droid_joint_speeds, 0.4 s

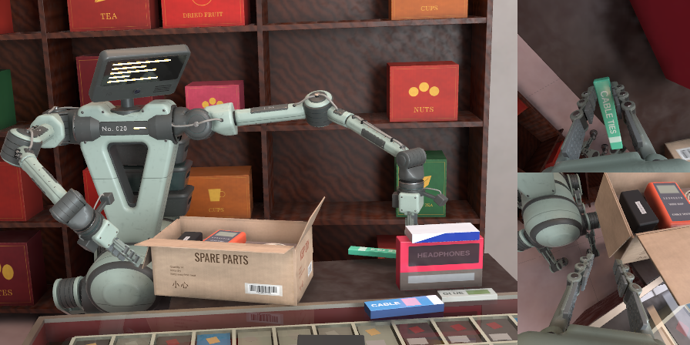R joints 93 -3 -115 42 -28 95 -108, 528 103 656, -64 30 -70, 52 85 -11, 40. L joints 9 98 -38 55 113 -71 32, 317 799 595, 0 1 -100, 96 -27 0, 29. Torso joints 142. Camera 2128 596 1240, -97 -10 -23, -9 99 -4

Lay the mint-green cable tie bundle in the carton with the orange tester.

[0.00, 0.00, 0.00, 0.00, 0.00, 0.00, 0.00, 0.66, 0.10, 0.68, -0.44, 1.02, 0.39, 0.37, 0.46, 0.80, 0.001]
